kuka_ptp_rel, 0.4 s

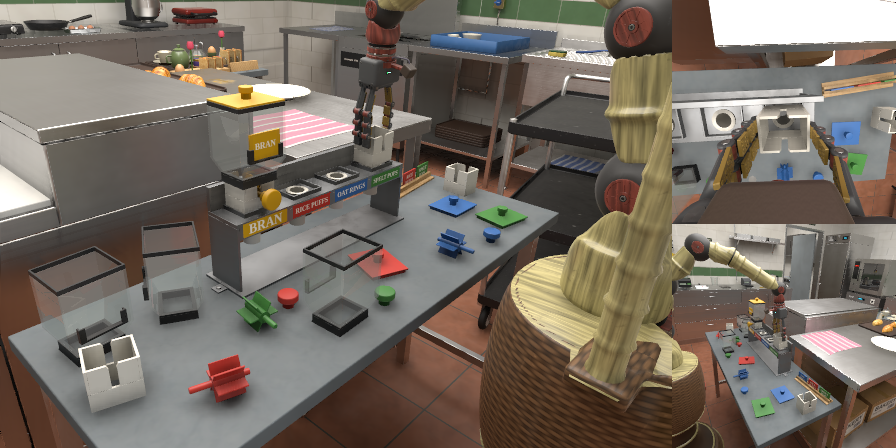R joints 8 13 22 85 -3 56 -10, 641 -97 229, 7 -5 -100, 6 -100 5, 73. Torso joints 110. Base. Camera -149 815 566, 64 -64 -43, -70 -72 3

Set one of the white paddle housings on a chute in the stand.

PTP_REL {A1 0.47, A2 1.92, A3 -0.51, A4 -1.63, A5 1.20, A6 2.31, A7 -1.13}
GRIP(68.5)
